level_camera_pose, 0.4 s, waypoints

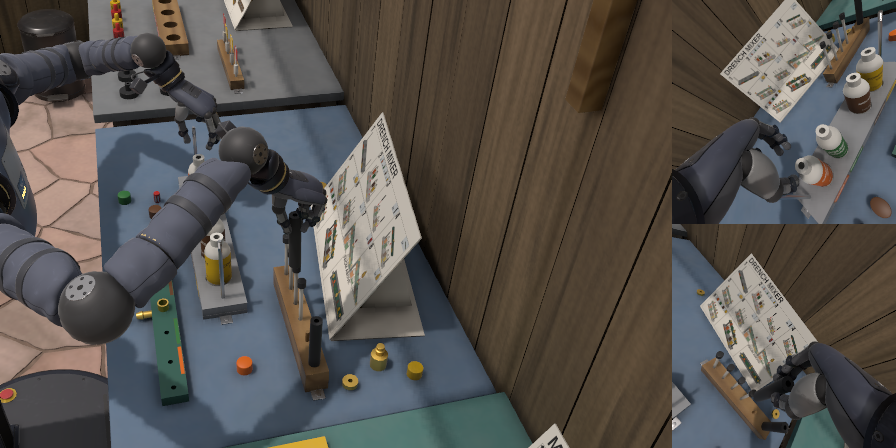R -23 834 990, 0 100 0, 85 0 53, 12, tips 15 29 125, 25 57 126, 6 56 125, -10 43 56, -22 42 51. L -255 946 1398, 0 100 0, -98 0 22, 37, tips 15 -19 124, 24 -72 126, 6 -71 125, -10 -41 59, -22 -40 54. Base. Camera 1129, 3 64 77, 100 -5 0
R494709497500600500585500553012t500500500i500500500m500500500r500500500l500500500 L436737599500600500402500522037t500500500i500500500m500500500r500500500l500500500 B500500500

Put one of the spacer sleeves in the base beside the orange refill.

R478696528500600500572500570000t503522493i497487495m500491496 L432717624499600500405499530035t500498500m500499500r500499504l500500505
